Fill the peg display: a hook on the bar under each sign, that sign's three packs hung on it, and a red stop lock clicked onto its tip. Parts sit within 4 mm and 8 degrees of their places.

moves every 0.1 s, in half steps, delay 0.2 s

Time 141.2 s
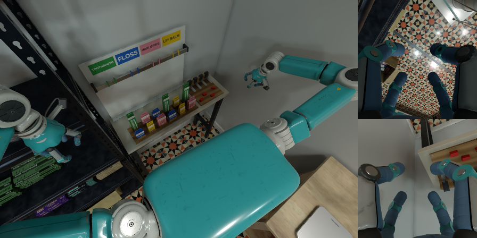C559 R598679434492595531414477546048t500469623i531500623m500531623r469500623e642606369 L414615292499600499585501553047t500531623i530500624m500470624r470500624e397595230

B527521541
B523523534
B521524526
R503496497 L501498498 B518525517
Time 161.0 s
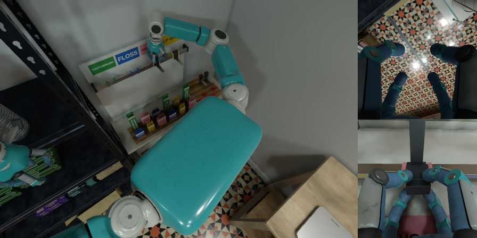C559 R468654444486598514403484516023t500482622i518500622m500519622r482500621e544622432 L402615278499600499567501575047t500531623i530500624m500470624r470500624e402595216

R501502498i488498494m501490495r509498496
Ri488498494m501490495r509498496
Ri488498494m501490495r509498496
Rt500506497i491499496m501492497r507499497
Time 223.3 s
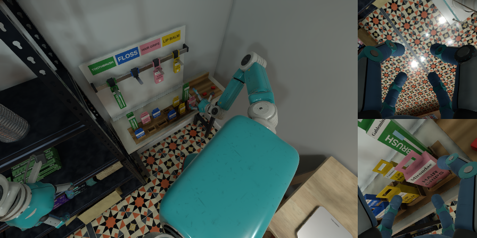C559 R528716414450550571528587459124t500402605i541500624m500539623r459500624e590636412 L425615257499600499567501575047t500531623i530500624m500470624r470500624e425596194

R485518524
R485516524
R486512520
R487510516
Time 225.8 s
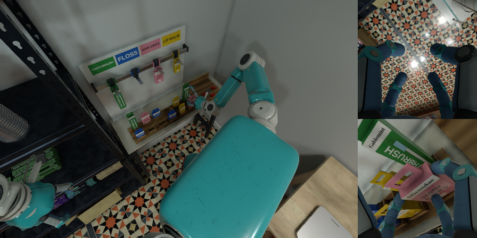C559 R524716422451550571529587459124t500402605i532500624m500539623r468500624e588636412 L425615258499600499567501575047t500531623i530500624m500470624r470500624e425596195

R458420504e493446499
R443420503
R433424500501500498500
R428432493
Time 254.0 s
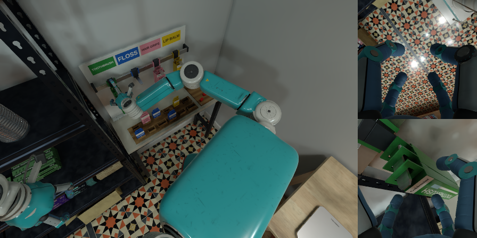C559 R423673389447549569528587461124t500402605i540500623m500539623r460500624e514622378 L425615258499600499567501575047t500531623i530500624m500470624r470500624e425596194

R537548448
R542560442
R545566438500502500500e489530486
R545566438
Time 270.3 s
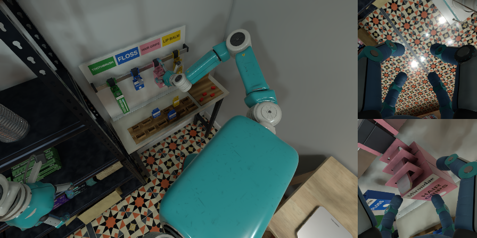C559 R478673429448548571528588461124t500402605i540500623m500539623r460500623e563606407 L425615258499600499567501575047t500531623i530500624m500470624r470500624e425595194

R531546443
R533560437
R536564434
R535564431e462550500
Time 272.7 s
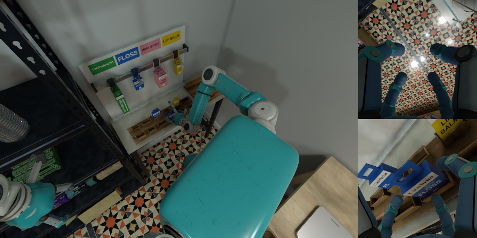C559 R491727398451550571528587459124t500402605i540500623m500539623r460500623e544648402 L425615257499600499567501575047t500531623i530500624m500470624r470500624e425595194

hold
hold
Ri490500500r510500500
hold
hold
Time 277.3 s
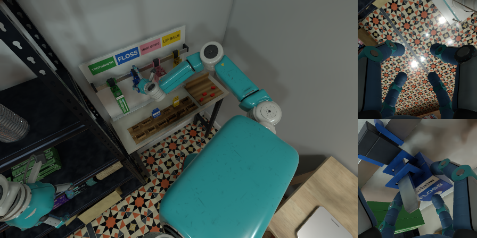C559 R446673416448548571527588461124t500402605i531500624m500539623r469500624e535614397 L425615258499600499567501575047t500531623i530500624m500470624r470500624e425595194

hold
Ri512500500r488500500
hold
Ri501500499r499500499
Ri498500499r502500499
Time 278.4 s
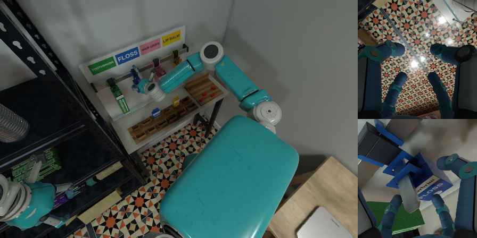C559 R446673416448548571527588461124t500402605i540500623m500539623r460500623e535614397 L425615258499600499567501575047t500531623i530500624m500470624r470500624e425595194

R527498463
R542514449
R554534443
R560556445500502497500
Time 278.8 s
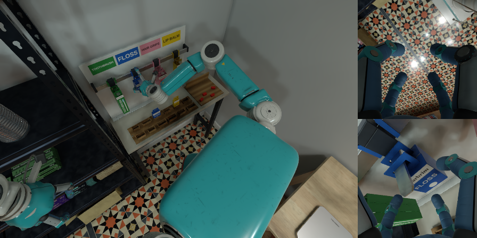C559 R450673411448548571527588461124t500402605i540500623m500539623r460500623e536613398 L425615258499600499567501575047t500531623i530500624m500470624r470500624e425595194

R557570451
R550582458e486550499
R543588463e484558497
R532596470e484568492 Le500502500
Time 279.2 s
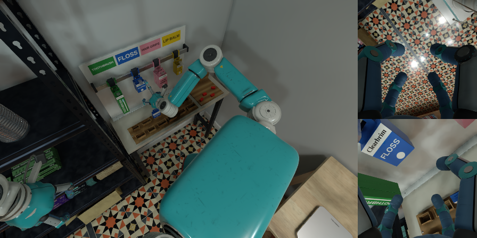C559 R462687399450549571528587460124t500402605i540500623m500539623r460500623e535619399 L425615258499600499567501575047t500531623i530500624m500470624r470500624e425595194

R523600478497500500500e483578486
R518600484e489574488
R512586492
R507570501
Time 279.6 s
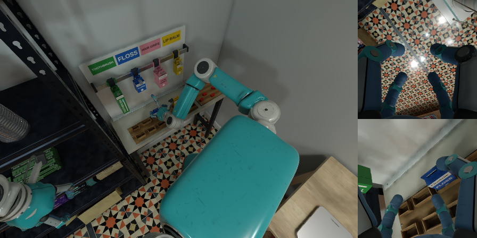C559 R468708394450549571528587460124t500402605i540500623m500539623r460500623e532633397 L425615257499600499567501575047t500531623i530500624m500470624r470500624e425595194

R499542507500502497500
R498520506
R499504502500500500500
hold
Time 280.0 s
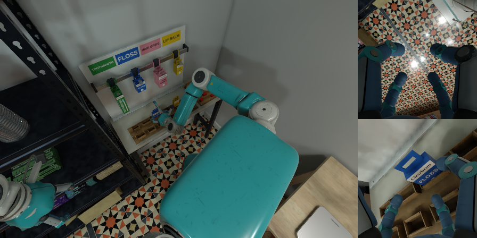C559 R469722394451550571529587459124t500402605i540500623m500539623r460500623e530645394 L425615258499600499567501575047t500531623i530500624m500470624r470500624e425596194

hold
hold
hold
R494504511
R487512523
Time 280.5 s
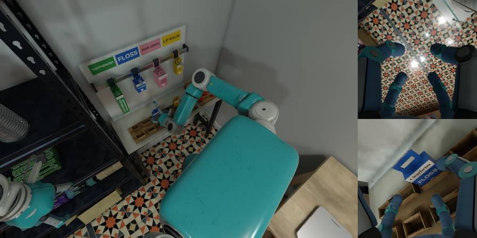C559 R469722394451550571529587459124t500402605i540500623m500539623r460500623e531645394 L425615257499600499567501575047t500531623i530500624m500470624r470500624e425596194

R484516526
R484514523
R485512519
R487510516
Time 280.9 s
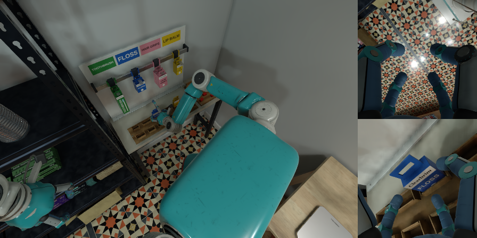C559 R467725398451550571529587459124t500402605i540500623m500539623r460500623e531647394 L425615258499600499567501575047t500531623i530500624m500470624r470500624e425596194

R495504509
hold
hold
hold
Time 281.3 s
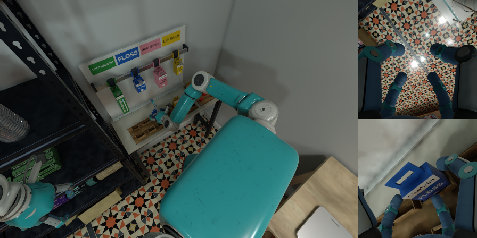C559 R464727402451550571529587459124t500402605i540500623m500539623r460500623e531648393 L425615258499600499567501575047t500531623i530500624m500470624r470500624e425596194

R500498500i490500500r510500500
hold
hold
R501496498
Ri495500500r505500499
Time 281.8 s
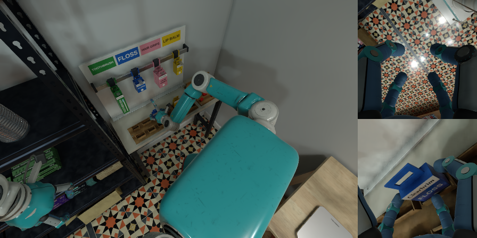C559 R464727402451550571529587459124t500402605i534500623m500539623r466500623e531648393 L425615258499600499567501575047t500531623i530500624m500470624r470500624e425596194

Ri492500499r507500499
Ri490500499r509500498
Ri488500498r511500498
Ri487500497r512500497
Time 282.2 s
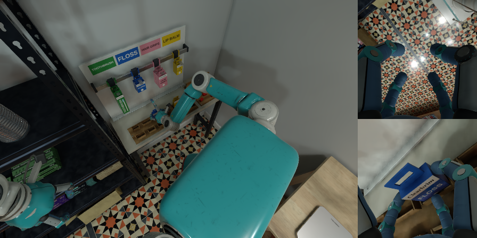C559 R464727402451550571529587459124t500402605i532500624m500539623r468500624e531648393 L425615258499600499567501575047t500531623i530500624m500470624r470500624e425596194

Ri487500496r514500496
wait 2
R501480498
R501460498
R501442498
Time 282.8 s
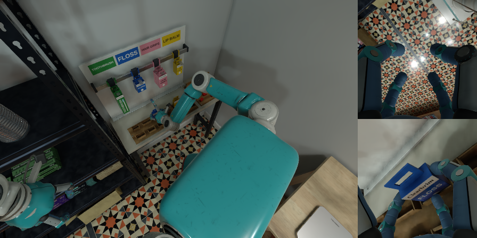C559 R464727402451550571529587459124t500402605i531500624m500539623r469500624e531648393 L425615258499600499567501575047t500531623i530500624m500470624r470500624e425596194

R501430498
R503416497e507438513
R504406495e510430513
R502400494502500501500e510426510 Le501500498
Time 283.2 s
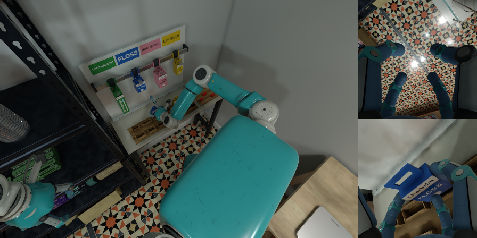C559 R464714402451550571529587459124t500402605i531500624m500539623r469500624e532637397 L425615258499600499567501575047t500531623i530500624m500470624r470500624e425595194

R499400494
R489402501
R477406507
R466414514503500500500
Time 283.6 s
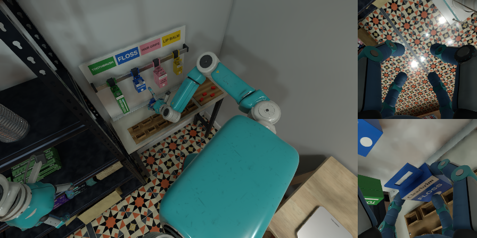C559 R464696401450549571528587460124t500402605i531500624m500539623r469500624e534625399 L425615257499600499567501575047t500531623i530500624m500470624r470500624e425595194

R461426517
R465446515
R474464510
R489480504
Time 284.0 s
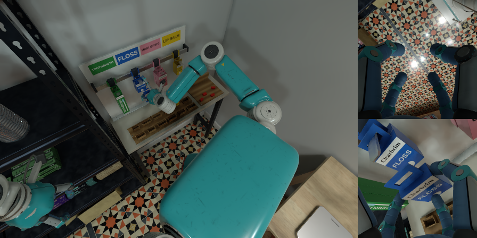C559 R457677403450549572528587460124t500402605i531500624m500539623r469500624e536613398 L425615257499600499567501575047t500531623i530500624m500470624r470500624e425595194

hold
hold
hold
R495498509
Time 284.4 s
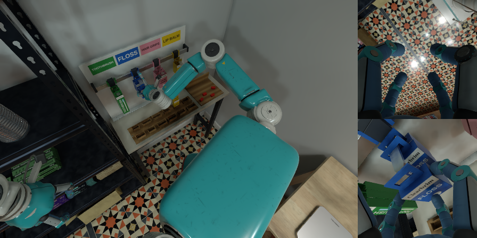C559 R454673405450549572528587460124t500402605i531500624m500539623r469500624e535611397 L425615257499600499567501575047t500531623i530500624m500470624r470500624e425595194

R489496517
R486496520
R486498520
R488500518
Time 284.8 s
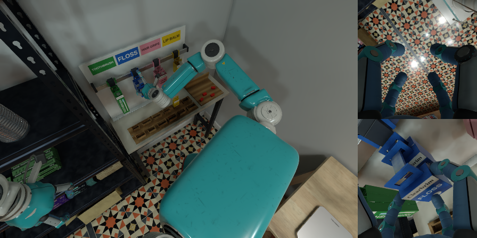C559 R452673407450548572528588461124t500402605i531500624m500539623r469500624e535612397 L425615258499600499567501575047t500531623i530500624m500470624r470500624e425595194

R490500515
R495500509
hold
hold
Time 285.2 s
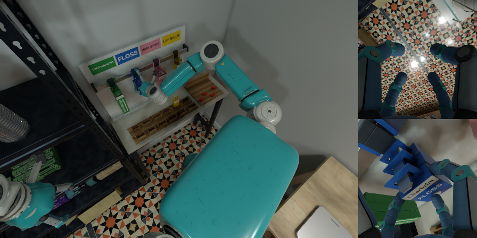C559 R449673411450548572528588461124t500402605i531500624m500539623r469500624e535613397 L425615258499600499567501575047t500531623i530500624m500470624r470500624e425595194

hold
Ri511500500r489500500
hold
Ri512500500r488500500
Rr494500500
Ri501500499r500500499
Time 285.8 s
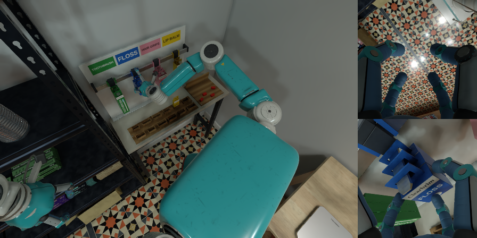C559 R449673411450548572528588461124t500402605i538500624m500539623r461500624e535613397 L425615258499600499567501575047t500531623i530500624m500470624r470500624e425595194

Ri498500499
Rr502500499
Rr501500500
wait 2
R514496483
R528498469
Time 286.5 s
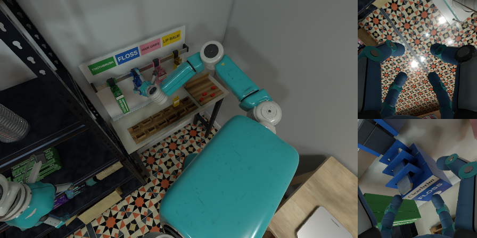C559 R449673411450548572528588461124t500402605i540500623m500539623r460500623e535613397 L425615258499600499567501575047t500531623i530500624m500470624r470500624e425595194

R545510470499500502500e511496506
R559528478
R574548491
R584560498
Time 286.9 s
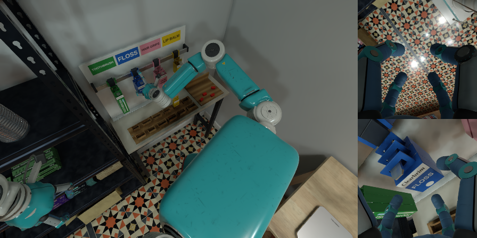C559 R456675406450548572528588460124t500402605i540500623m500539623r460500623e538612399 L425615257499600499567501575047t500531623i530500624m500470624r470500624e425595194

R587562504498500499500
R586564505
R584566511
R581568517
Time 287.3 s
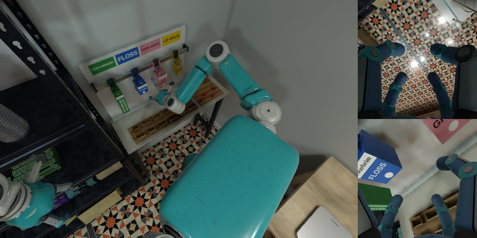C559 R474688406450549571528587460124t500402605i540500623m500539623r460500623e546619405 L425615258499600499567501575047t500531623i530500624m500470624r470500624e425595194

R578570522
R574572524497502500500e537542515
R568572524
R558568527
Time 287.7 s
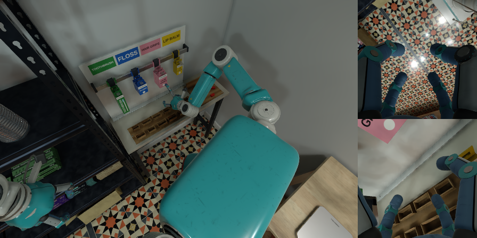C559 R489702410450549571528587460124t500402605i540500623m500539623r460500623e554627408 L425615258499600499567501575047t500531623i530500624m500470624r470500624e425595194

R538554526
R520536524
R507516513
hold
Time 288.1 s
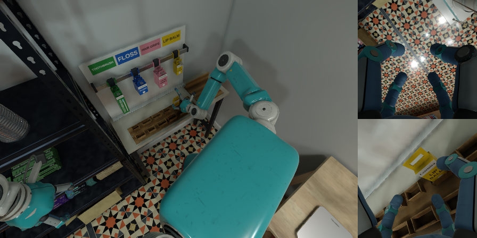C559 R502718416451550571528587459124t500402605i540500623m500539623r460500623e561636410 L425615258499600499567501575047t500531623i530500624m500470624r470500624e425595194

hold
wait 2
R498496499
hold
hold
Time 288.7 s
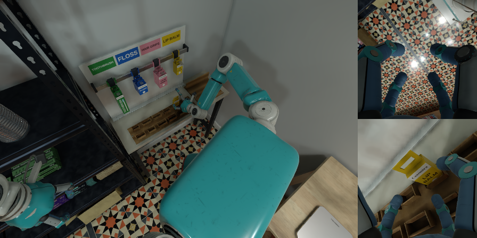C559 R502720417451550571528587459124t500402605i540500623m500539623r460500623e561636410 L425615257499600499567501575047t500531623i530500624m500470624r470500624e425595194

hold
R492506509
R485514521
R483516525
R484514523
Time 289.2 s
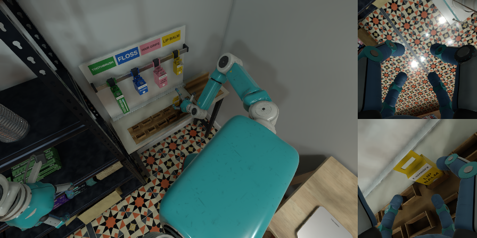C559 R501720418451550571528587459124t500402605i540500623m500539623r460500623e561637410 L425615257499600499567501575047t500531623i530500624m500470624r470500624e425595194

R485512521
R489510517
R494506511
hold
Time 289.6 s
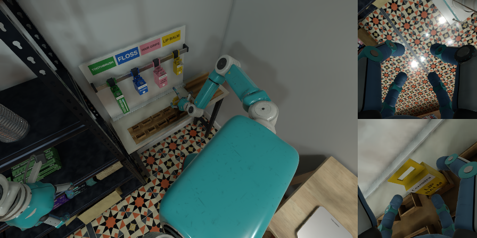C559 R498724423451550571528587459124t500402605i540500623m500539623r460500623e559639410 L425615257499600499567501575047t500531623i530500624m500470624r470500624e425595194

hold
hold
R501496498i490500501r510500501
hold
Ri490500500r510500500
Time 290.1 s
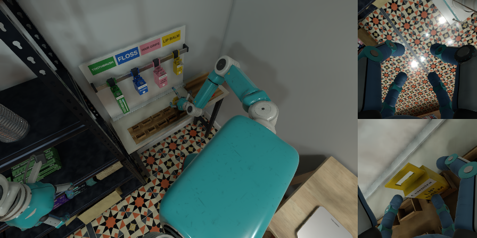C559 R497725425451550571528587459124t500402605i540500623m500539623r460500623e559640409 L425615257499600499567501575047t500531623i530500624m500470624r470500624e425595194

Ri489500499r511500499
hold
hold
Ri495500499r505500499
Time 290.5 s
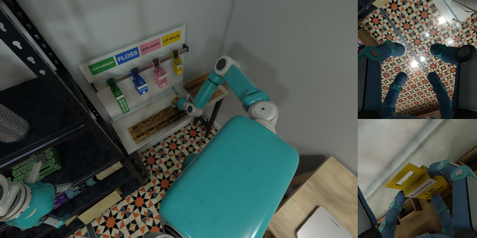C559 R497725425451550571528587459124t500402605i528500624m500539623r473500624e559639409 L425615257499600499567501575047t500531623i530500624m500470624r470500624e425595194

Ri492500499r507500499
Ri489500498r510500498
Ri488500497r512500497
Ri486500495r514500496
Rr515500495
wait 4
R503500500
hold
hold
hold
